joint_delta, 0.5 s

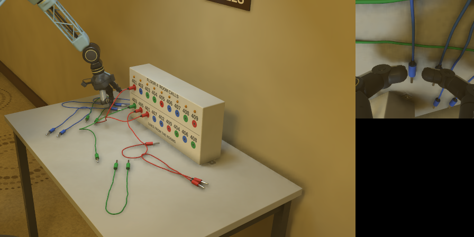R joints -57 63 -37 103 -118 -21 102, 701 288 29, 27 -9 -96, 49 87 5, 21, tips 0 -23 158, 30 125 157, 0 21 160, -30 125 157. Torso joints 663. Base. Camera 137 -1589 888, 40 81 -43, 90 -43 3

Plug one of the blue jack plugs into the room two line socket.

R521518531490526528468499t500500500i500500500m500500500r500500500 B500500500
